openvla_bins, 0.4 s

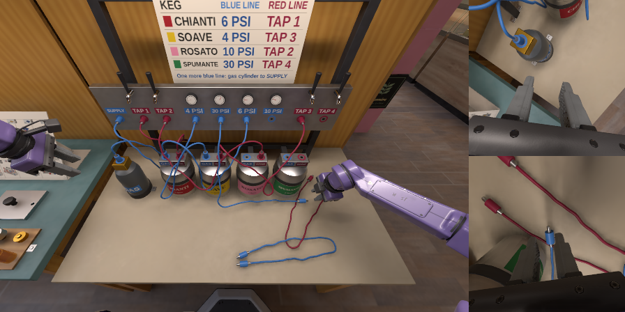R 335 156 724, -3 47 88, 10 88 -47, 25. L -473 28 524, 15 40 91, 36 83 -42, 38. Base. Head 1 48. Camera 738, 0 -67 -74

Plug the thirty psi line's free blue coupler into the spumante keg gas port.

129 129 129 127 132 131 67 128 128 128 128 128 128 104 128 128 128 128 128
